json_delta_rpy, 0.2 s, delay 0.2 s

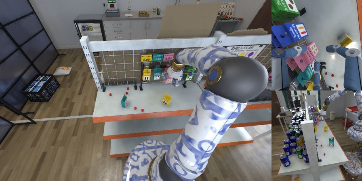R 560 -169 178, 36 -15 -92, -53 78 -34, 57, tips 0 -38 140, 31 18 139, -31 18 139. Base. Camera 19 142 682, 68 -8 -73, -11 -99 0

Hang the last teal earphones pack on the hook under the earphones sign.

{"arm": {"position": {"x": 1.4, "y": 0.5, "z": 2.7}, "rotation": {"roll": 2.3, "pitch": -2.8, "yaw": -0.5}, "grip": 0.23, "index": {"index_x": -1.4, "index_y": -1.3, "index_z": -0.5}, "middle": {"middle_x": 1.3, "middle_y": -1.1, "middle_z": -0.3}}}
